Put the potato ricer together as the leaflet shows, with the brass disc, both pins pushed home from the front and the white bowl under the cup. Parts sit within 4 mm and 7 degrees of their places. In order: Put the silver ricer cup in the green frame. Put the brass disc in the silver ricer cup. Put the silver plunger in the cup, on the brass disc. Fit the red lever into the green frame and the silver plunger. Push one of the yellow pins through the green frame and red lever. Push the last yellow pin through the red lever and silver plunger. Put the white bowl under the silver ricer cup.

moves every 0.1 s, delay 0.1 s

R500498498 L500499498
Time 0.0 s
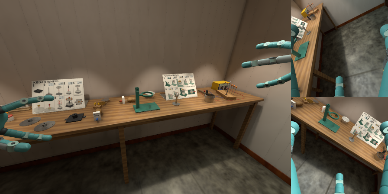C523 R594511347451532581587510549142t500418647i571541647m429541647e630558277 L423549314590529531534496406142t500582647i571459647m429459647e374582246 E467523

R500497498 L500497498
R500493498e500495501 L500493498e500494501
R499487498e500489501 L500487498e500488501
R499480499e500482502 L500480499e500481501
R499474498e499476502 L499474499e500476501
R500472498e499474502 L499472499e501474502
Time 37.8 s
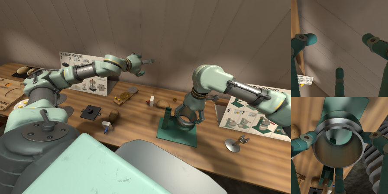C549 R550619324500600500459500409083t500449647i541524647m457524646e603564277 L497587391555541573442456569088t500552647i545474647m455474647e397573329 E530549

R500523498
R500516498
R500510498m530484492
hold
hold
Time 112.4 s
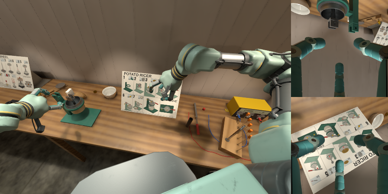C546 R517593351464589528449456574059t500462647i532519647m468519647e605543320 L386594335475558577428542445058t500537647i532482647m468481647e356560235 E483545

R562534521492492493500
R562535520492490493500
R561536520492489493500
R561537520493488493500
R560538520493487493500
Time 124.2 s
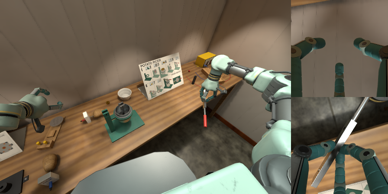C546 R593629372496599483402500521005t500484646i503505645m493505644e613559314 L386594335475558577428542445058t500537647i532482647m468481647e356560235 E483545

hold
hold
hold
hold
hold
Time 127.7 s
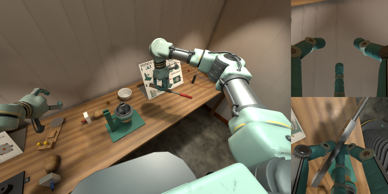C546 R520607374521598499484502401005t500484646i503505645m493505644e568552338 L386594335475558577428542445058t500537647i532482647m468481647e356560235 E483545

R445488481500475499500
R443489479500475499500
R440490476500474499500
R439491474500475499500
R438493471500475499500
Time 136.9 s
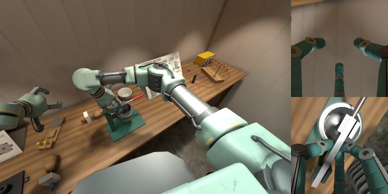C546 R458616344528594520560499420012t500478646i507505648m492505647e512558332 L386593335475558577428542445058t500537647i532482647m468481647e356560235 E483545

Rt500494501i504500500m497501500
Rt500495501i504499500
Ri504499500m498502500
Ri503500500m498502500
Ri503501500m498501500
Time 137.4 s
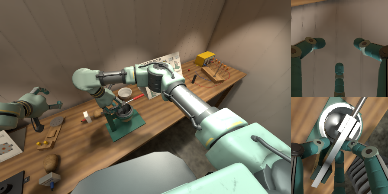C546 R458616344528594520560499420020t500472646i511505648m489506647e512558332 L386593335475558577428542445058t500537647i532482647m468481647e356560236 E483545

Ri502502500
Ri502503500
Ri500502499
Rt500499500
Ri499500499
R502497498 L500495498
R503495497 L496490496499501502500
R504491496 L491485492497502504500
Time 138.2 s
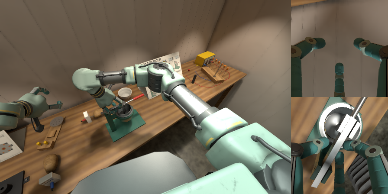C546 R458616344528594520560499420024t500470646i513508646m487507647e512558332 L386593335475558577428542445058t500537647i532482647m468481647e356560235 E483545

R505485496500501500500 L485481488494504507500
R505481497501504501500 L480485485491505511500
R504480500501508502500 L478493485488507514500
R503484504502514503500 L477505485486508516500
R502488508502519503500 L478514486484509516500
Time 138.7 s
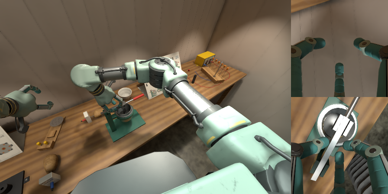C546 R459611343528594520558500418024t500470646i513508646m487507647e513553333 L380588331472562574421529446058t500537647i532482647m468481647e355555230 E483545

R502493511503522504500 L479521486482509515500
R502495512503523504500 L479525486481508514500
R502496511503524505500 L480529487481508513500
R501496511503524505500 L481532487480508512500
R500496511503524506500 L481534487479509511500
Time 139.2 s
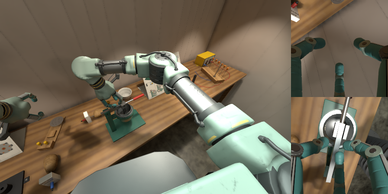C546 R459608347528595515532505405024t500470646i513508646m487507647e513548333 L370597325467572561412499453058t500537647i532482647m468481647e355555228 E483545

R500496511503524506500 L481536487478509509500
R499497510503524506500 L480539487478509506500
R499497510503524505500 L480541487478509503500
R498497510503524505500 L479542487478509500500
R497497509503524506500 L480542488478510497500
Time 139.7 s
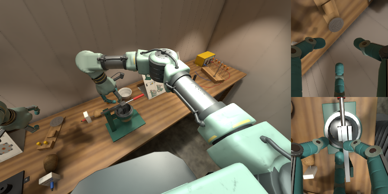C546 R458608352525596510498511401024t500470646i513508646m487507647e513546333 L361613320465584542408477468058t500537647i532482647m468481647e355557230 E483545

R495498509503524506500 L480542488478510495500
R495498508503524506500 L481541489480511492500
R494498507503524506500 L482541489481511490500
R493498505503524506500 L482540490483512487500e505509518
R492498504503524506500 L483538490484512486500e507512522
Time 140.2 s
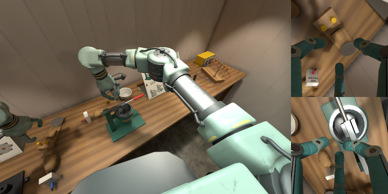C546 R456607355520598506464513408024t500470646i513508646m487507647e512545332 L353631315476595519403478489058t500537647i532482647m468481647e356561234 E483545

R491498502502524507500e494504497 L484535491486512485500e508512524
R491498501502524507500 L487529492489510486500e508515524
R492500499502524507500 L491522494492508489500
R492499498502524507500 L495513496495505493500
R492498496502524507500
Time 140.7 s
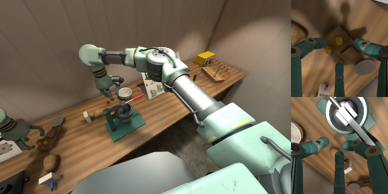C546 R452607357513599503434511426024t500470646i513508646m487507647e512545332 L347645311497600502400497506058t500537647i532482647m468481647e359565242 E483545

R492499494502524507500
R492499493501524507500
R493499493501524507500
R493499493501524507500 L501499499
R494499492501523506500
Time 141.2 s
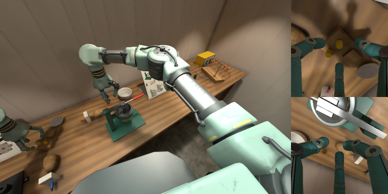C546 R447607355504600503412505452024t500470646i513508646m487507647e513543332 L346647311500600500400500508058t500537647i532482647m468481647e359566243 E483545

R494499491501523506500
R493499488500522506500
R492499483500521506500
R491499480500517505500
R491499480501512504500
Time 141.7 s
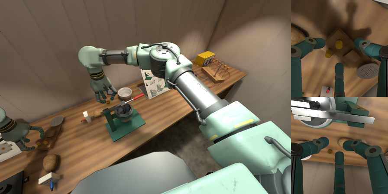C546 R444607351497600503402497482024t500470646i513508646m487507647e515541333 L346647311500600500400500508058t500537647i532482647m468481647e360566243 E483545

R493499483500507502500
hold
R499498495
hold
hold
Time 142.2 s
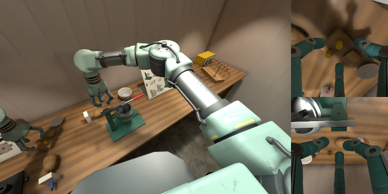C546 R440607346494600504400495493024t500470646i513508646m487507647e514540332 L346647311500600500400500508058t500537647i532482647m468481647e360566244 E483545

hold
Rt500504500i498499500m502499499 L501500499t500495500i496502500m504503500
Rt500512500 L501503499t500487500i489506500m511507500
Rt500512500 L501508499500501500500t500487500i489506500m511507500
Rt500512500i499499500 L501512499t500486499i489506499m512507499
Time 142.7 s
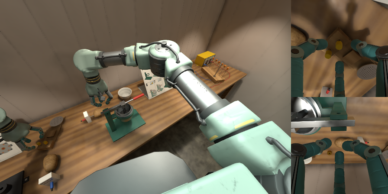C546 R440607346494600504400494493017t500478647i512507646m488507646e514540332 L346648311500600500400500509043t500528647i526485647m474485647e360567244 E483545

Rt500504497i492495496m508495496 L501513499t500486499i489507499m512507499
Rt500502500i500499500m500500501 L501511500t500489500i489506500m511506500
Rt500506498i494496497m506497497 L502508500t500495500i494503500m505502500
Rt500514494i486492491m514492490 L502505500t500498500i496503500m504502500
Rt500499500i501501501m499501500 L502502499t500496498i496503497m505503497
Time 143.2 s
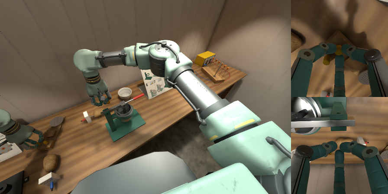C546 R440607346494600504400494493002t500489645i507504644m493504644e514540332 L346653311500600500400500509013t500513647i513492647m487493647e361569245 E483545

R502499499t500496503i505504503m495504503 Lt500491496i489506494m512507493
R502500499 Lt500486492i484509489m518510488
R502501499 Lt500486492i483509489m518511488
R502504499 Lt500485492i482510489m519511488
R502506498 Lt500483490i479512486m521513485
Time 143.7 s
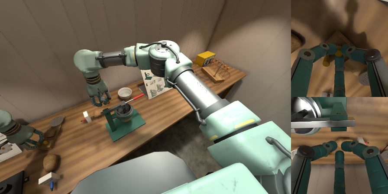C546 R440608346494600504400494493010t500487647i511506646m489506646e514540332 L346654311500600500400500509009t500511646i512493646m489493646e361570245 E483545

R502507498 Lt500482490i478512485m523514484
R502508498
R502508499
R502509498
R502508498
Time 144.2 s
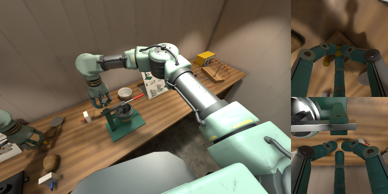C546 R441611345494600504400494493010t500487647i511506646m489506646e514542332 L346654311500600500400500509008t500511646i511493646m489493646e361570245 E483545

R502508498
R503508498
R503507498 Lt500484491i479512486m522513485
R503505497
R502503497
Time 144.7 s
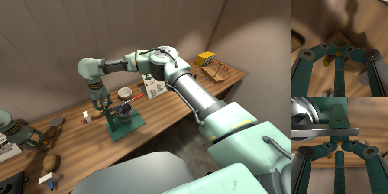C546 R441615345494600504400495493010t500487647i511506646m489506646e514545333 L346654311500600500400500509009t500511646i511493646m489493646e361570245 E483545

R502501498 L501494499
L502490499
R502499499 L502482501500500501500
L504476503502500502500
L509473511505499504500
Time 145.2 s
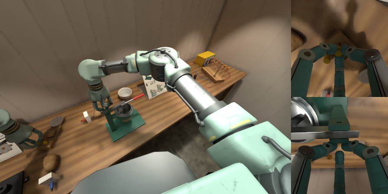C546 R441616345494600504400495493010t500487647i511506646m489506646e514545333 L346651311500600500400500509009t500511646i511493646m489493646e360569245 E483545

L515472518509499507500
L521474527513499511500
L525477530517499513500
L527480529519499515500
L527482523520499515500
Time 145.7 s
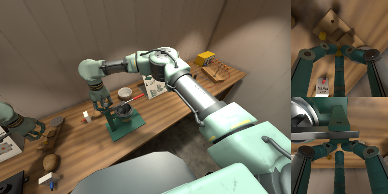C546 R441616345494600504400494493010t500487647i511506646m489506646e514545333 L352641320487598515401486507009t500511646i511493646m489493646e359565243 E483545

L526484516521499515500
L525486510521499514500
L525487507521499514500
L525487507521500514500
L525487506521500515500
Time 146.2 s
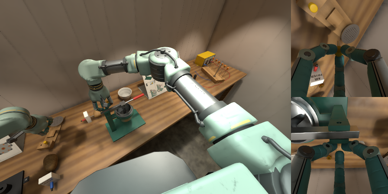C546 R441616345494600504400495493010t500487647i511506646m489506646e514545333 L361635327468585541406465499009t500511646i511493646m489493646e358566239 E483545

L525487506522500515500t500483490i479511486m521514484
L528487505522500514500
L530486503522500514500
L533485501522500513500
L535485500523501513500
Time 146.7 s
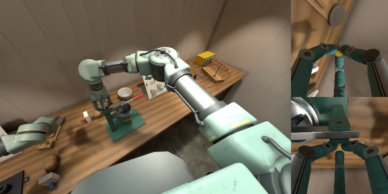C546 R441616345494600504400494493010t500487647i511506646m489506646e514545333 L373629330452559565416448484008t500511646i511493646m489494646e360575238 E483545

L536485499523501513500
L538484499523501512500e516532512
L542483497523501511500e519534514
L547481495523501510500
L555481492524502508500
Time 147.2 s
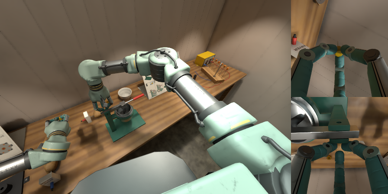C546 R441616345494600504400494493010t500487647i511506646m489506646e514546333 L388623330446527579425443468008t500511646i511493646m489494646e366589242 E483545

L560479490524502506500
L564478487522501503500
L566478485519500500500e542548517
L568479484515500496500e547547518
L570480483511500494500e553546518
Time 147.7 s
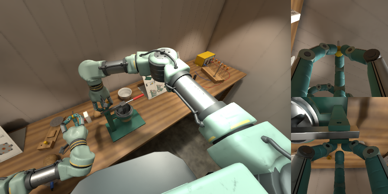C546 R441616345494600504400495493010t500487647i511506646m489506646e514546333 L410615326446503584426450454008t500511646i511493646m489494646e377605247 E483545

L570482483508500494500e560546517
L570485482505500495500e566545513
L570491484e571543508
L569498486e572539502
L562509493
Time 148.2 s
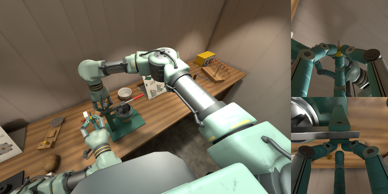C546 R441616345494600504400494493010t500487647i511506646m489506646e513546333 L440610319446499584423460450008t500511646i511493646m489494646e407627252 E483545

L553518499
L538523505
L525522507
L513515506
hold
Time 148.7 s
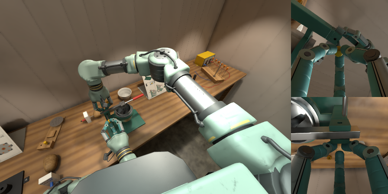C546 R440616345494600504400494493010t500487647i511506646m489506646e513546333 L455617321446499584423460450008t500511646i511493646m489494646e421633252 E483545

L502502500500500500500
hold
L500499499
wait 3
L499498500
hold
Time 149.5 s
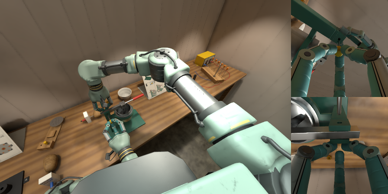C546 R440616345494600504400494493010t500487647i511506646m489506646e513546333 L456618321446499584423460450008t500511646i511493646m489494646e422633252 E483545

hold
hold
hold
L501499499500499500500
R501498498 L501499500
R502498498 L501499501500498500500
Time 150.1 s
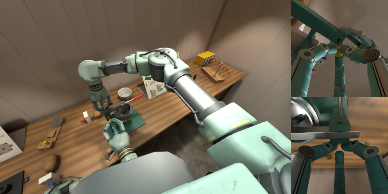C546 R441616345494600504400494493010t500487647i511506646m489506646e513546333 L455618321446499584423460450008t500511646i511493646m489494646e422633253 E483545

R502498497 L500499503500498500500
R502499497 L499499504500497500500
R502499497 L498499506
R502499497 L497499507
R502498497i501500500 L496498508
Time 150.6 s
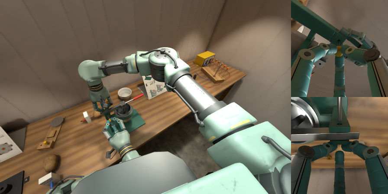C546 R441616344494600504400494493010t500487647i510507646m489506646e513546333 L455618323443499582425460447008t500511646i511493646m489494646e424633253 E483545

R502498497 L495498508
L493498509t500482489i478512485m522514484
R502499497i502499501 L491499511m523514484
R502499496 L490499514t500481488i477513484m524514482
Rt500499500i502498500 L490499515m525515482
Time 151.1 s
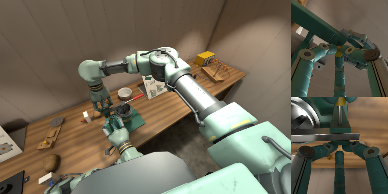C546 R441616344494600504400494493010t500488647i511508647m489506646e514546333 L453618326443499582425460447008t500510645i511493645m489494646e422632255 E483545

R502499495500500500500i502497500 L490499515i476514483
L490498513t500480488i476514482m526516481e490491511
R503499494i503496500 L491498511i475515482m526516480
L493498509
Rt500498501 L495499507
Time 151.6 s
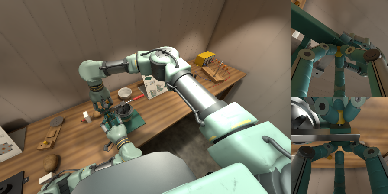C546 R442616344494600505400494493009t500488646i510508647m489506646e514545333 L450618331443499582425460447008t500510645i511493645m489494646e420630257 E483545

Rt500497501i503495500
L497499504
Ri504494500
Rt500496501
Ri504493500
hold
R501499495i504492500 L498499503t500489494i486508492m514509491
R500499497 L499499501t500499500i499500500m501500500
R500499498 L499499500t500501500i501499500m499499500
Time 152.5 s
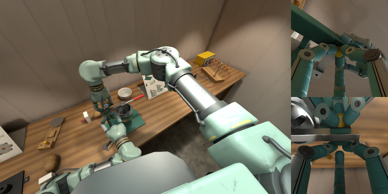C546 R442616344494600505400494494010t500487646i511508647m489506646e514545333 L450618331443499582425460448008t500511645i511493645m489494646e419629258 E483545

Rt500497501 Lt500502500i502499500m498499500
R501499499t500498501i504493499 Lt500503499i503499499m498499499
R501499501t500499501 Lt500509500i507496500m494496500
R503499506501500499500t500500501 Lt500518501i515492501m484491501
R508499512501500497500t500501500i502495500 Lt500520501i517491501m478487500
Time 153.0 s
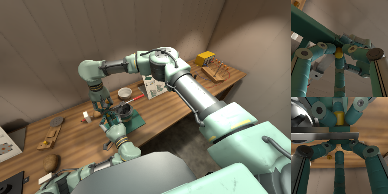C546 R441616344494600504400494494012t500484647i512505647m489506646e514545333 L449618331443499582425460447018t500516645i515491645m485492645e419629258 E483545

R517499519503500494500t500502499 L503498497i513493501m478487500
R528500524503500492500t500502499i500496499 L505499493t500507500i510494501m492495500
R536500526504500490500 L504500485m501500500
R539500525505500490500i501499500 L498502475i501499500m505503501
R536499520505500490500i499502500 L485505467
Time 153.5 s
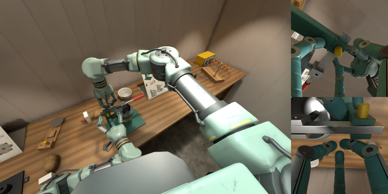C546 R448616352502600507400502494011t500486647i513501646m489506646e515545333 L450618330443499582425460447061t500536647i533481647m464479646e419630257 E483545

R530498514504500492500i498505501e508493503 L468509463499501499500e463499468
R522498507502500494500 L452513464498501497500i499501500e448492464
R514498501i499503500 L441514468496501496500e439484462
L435515473493500493500e437477461
R504499498 L433515478490500491500e438471462
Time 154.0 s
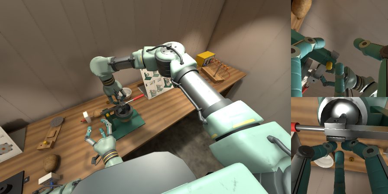C546 R460616358512599512401513494010t500486647i512506647m489506646e520542335 L434623316444503583423461450058t500537647i532481647m468482647e400628241 E483545

L433514483487498488500e441466464
L435514486485497486500e446463468
L439513490484496484500e452462473
L443512492483495483500e457461478
L448511495483494483500e463460484
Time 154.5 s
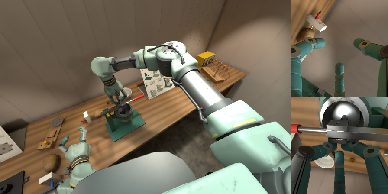C546 R460616358513598512401513494010t500486647i511506646m489506646e520542335 L410630310445526579418465454058t500537647i532482647m468482647e382617229 E483545

L452509496482493483500e466459490
L456508498483493482500e470459493
L459508499483493482500
L461508499483493482500
L462507500483492482500
